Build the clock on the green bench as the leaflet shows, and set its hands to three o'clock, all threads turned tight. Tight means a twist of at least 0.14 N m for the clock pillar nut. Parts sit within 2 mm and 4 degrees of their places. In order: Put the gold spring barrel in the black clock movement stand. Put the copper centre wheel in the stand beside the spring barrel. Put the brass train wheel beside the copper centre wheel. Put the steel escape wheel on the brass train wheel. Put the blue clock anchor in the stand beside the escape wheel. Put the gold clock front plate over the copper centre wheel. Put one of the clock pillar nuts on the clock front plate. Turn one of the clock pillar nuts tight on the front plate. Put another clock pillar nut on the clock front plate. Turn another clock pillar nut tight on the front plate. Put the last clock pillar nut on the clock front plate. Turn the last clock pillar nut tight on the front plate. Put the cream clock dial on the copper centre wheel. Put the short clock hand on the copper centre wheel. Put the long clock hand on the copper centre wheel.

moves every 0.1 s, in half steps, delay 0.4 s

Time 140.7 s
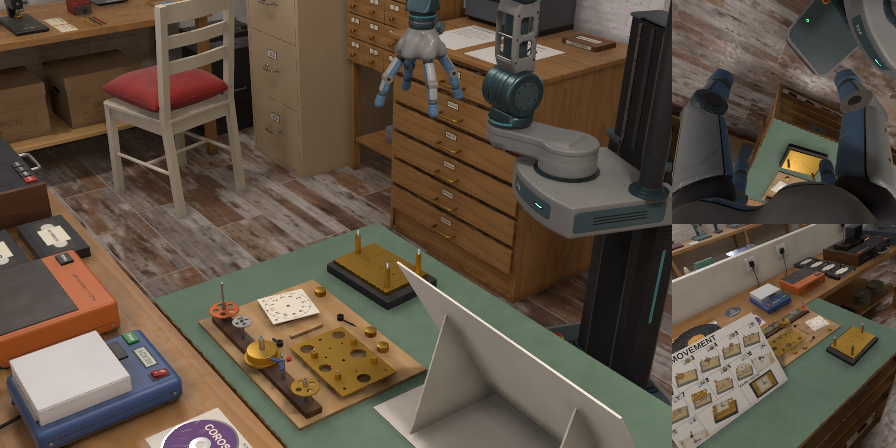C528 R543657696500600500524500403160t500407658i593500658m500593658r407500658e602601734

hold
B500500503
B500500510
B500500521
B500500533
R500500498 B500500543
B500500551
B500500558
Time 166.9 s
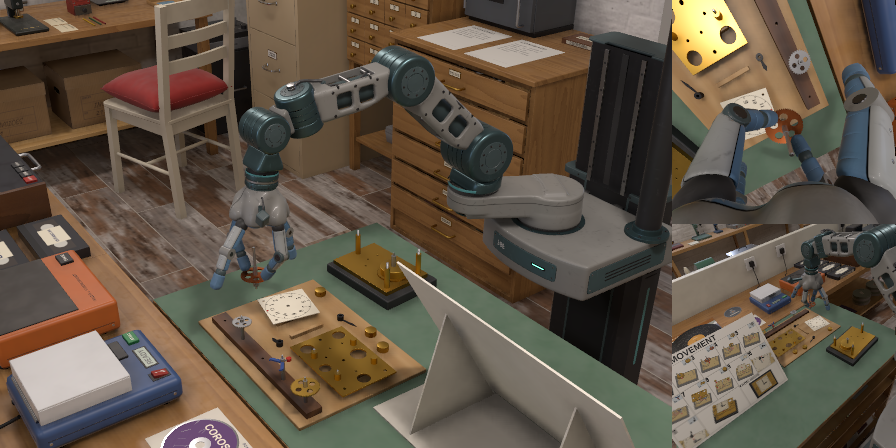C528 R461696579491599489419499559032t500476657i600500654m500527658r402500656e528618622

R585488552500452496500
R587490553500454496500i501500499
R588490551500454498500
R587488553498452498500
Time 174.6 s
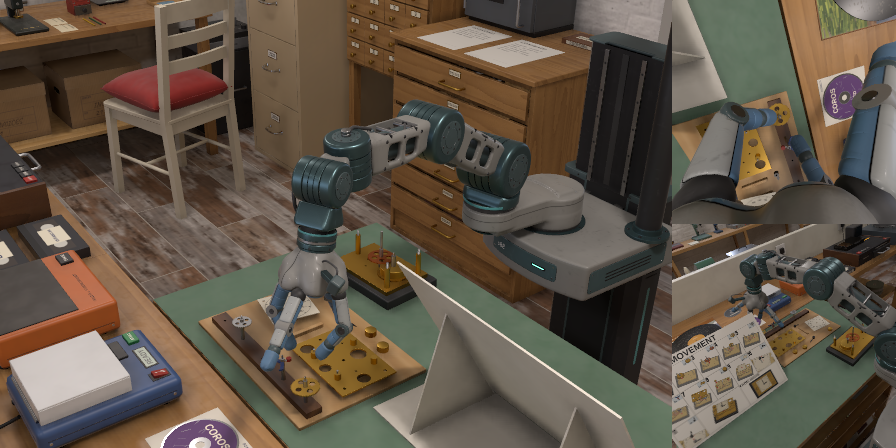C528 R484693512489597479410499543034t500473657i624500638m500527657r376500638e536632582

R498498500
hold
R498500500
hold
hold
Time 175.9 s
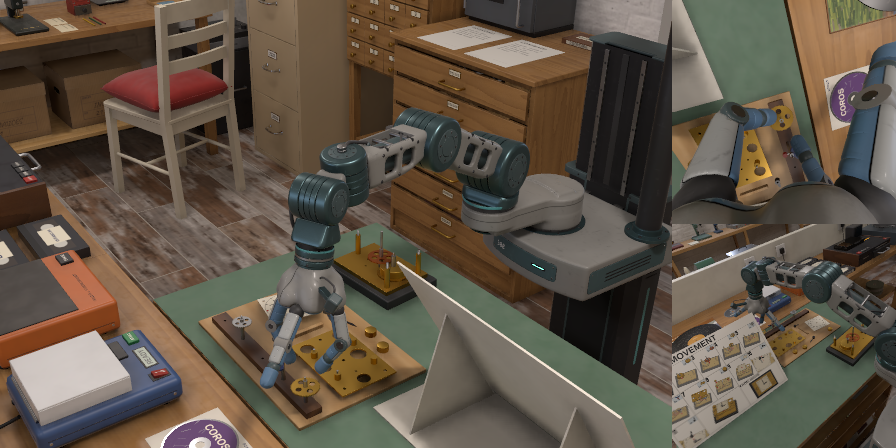C528 R484701512491598481410500543034t500473657i624500638m500527657r376500638e535636581

R500514502
hold
hold
R500500500
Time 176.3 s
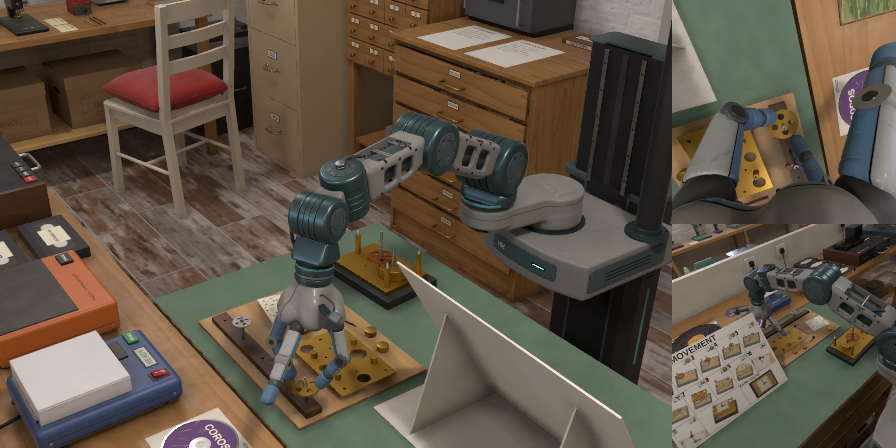C528 R484708512491598481410500543034t500473657i624500638m500527657r376500638e534637581

Rt500505500m500495500
hold
Rt500505500m500495500
R500500500t500505500m500495500
Rt500501500m500495500
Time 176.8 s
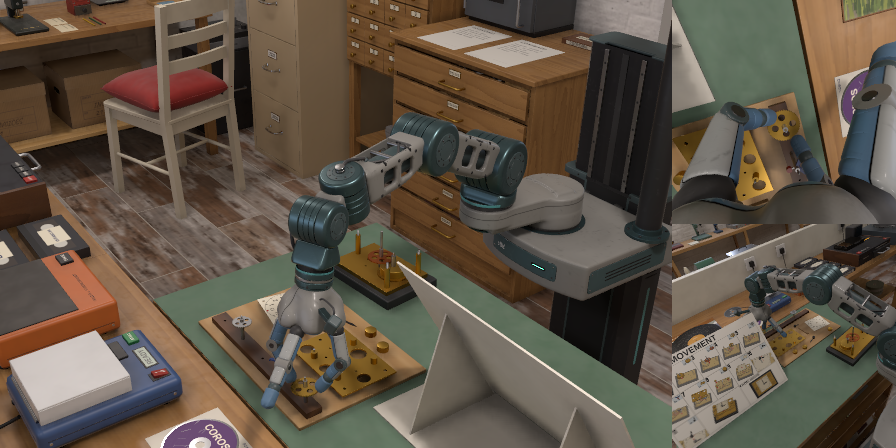C528 R484709512491598481410500543034t500474657i624500638m500527657r376500638e534638581

Rt500503498m500496498
Rt500506497i497500503m500490495r502500502
Rt500510495i493500506m500485492r506500505
R500494500t500511495i493500506m500484492r507500506
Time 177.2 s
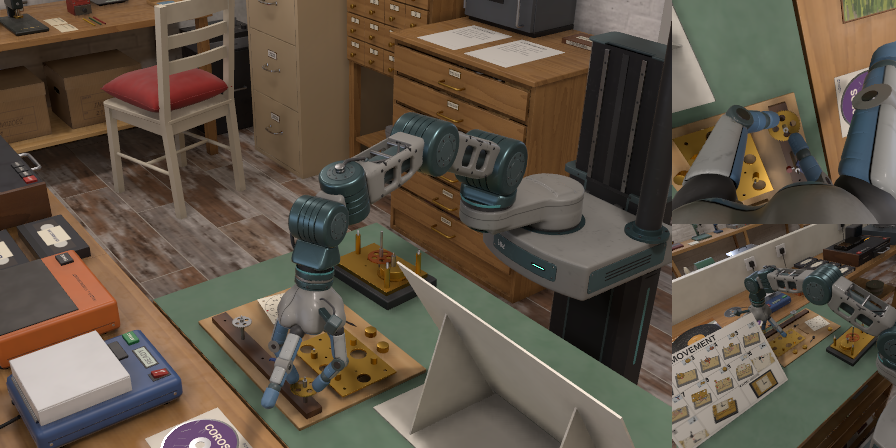C528 R484709512491598481410500543025t500479658i624500638m500522658r376500638e534638581

R500484500i493500506r507500506
R502470502i493500505r507500505
R506456505i493500505r507500505
R505450507i493500505r507500505
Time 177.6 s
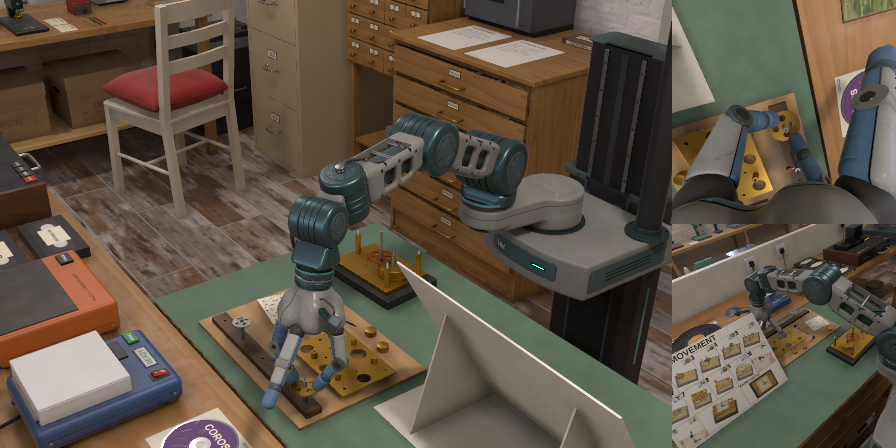C528 R484709512491598481410500543025t500478657i620500642m500522658r380500642e534638581

R507452507i493500505r507500505
R505466507i493500504r507500504
R504484504i497500502r503500502
hold
